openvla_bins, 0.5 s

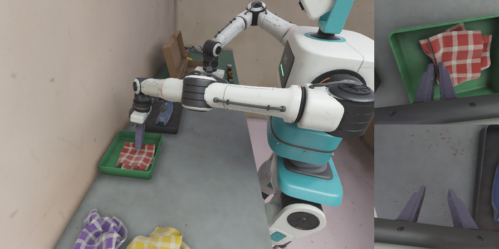R 94 -111 1036, -4 81 58, -96 -20 22, 50. L -201 85 880, -18 87 47, -10 46 -88, 11. Base. Camera 624, 4 -81 -58

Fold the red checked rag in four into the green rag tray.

128 128 128 128 128 128 99 130 106 113 144 129 128 69 128 128 128
